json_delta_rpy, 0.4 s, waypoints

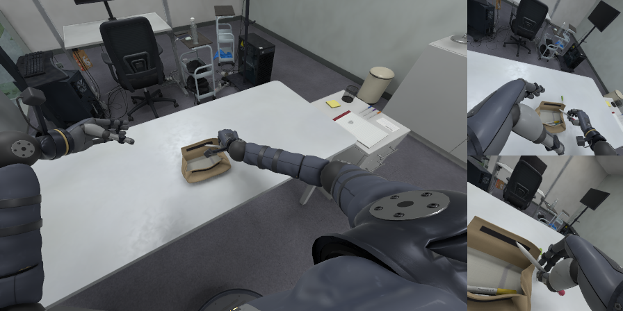R 666 -289 98, 36 -2 -93, 90 -24 36, 5, tips 15 35 124, 21 58 125, 4 53 126, -13 50 121, -27 53 109. L 615 20 365, -8 -87 -48, -97 -4 24, 96, tips 15 12 123, 21 -106 124, 4 -106 125, -13 -107 122, -28 -104 102. Camera 117 -38 746, 56 -32 -76, -49 -87 0

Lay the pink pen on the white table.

{"right": {"position": {"x": 6.5, "y": -118.0, "z": -35.9}, "rotation": {"roll": 2.8, "pitch": 0.3, "yaw": -27.2}, "grip": 0.00, "thumb": {"thumb_x": 0.2, "thumb_y": 3.6, "thumb_z": -0.8}, "index": {"index_x": -0.2, "index_y": -1.6, "index_z": -0.9}, "middle": {"middle_x": 0.3, "middle_y": -2.0, "middle_z": -1.4}, "ring": {"ring_x": 0.0, "ring_y": 0.1, "ring_z": 0.0}, "little": {"little_x": 0.1, "little_y": 0.1, "little_z": 0.0}}, "left": {"position": {"x": 0.1, "y": 0.5, "z": 0.5}}}
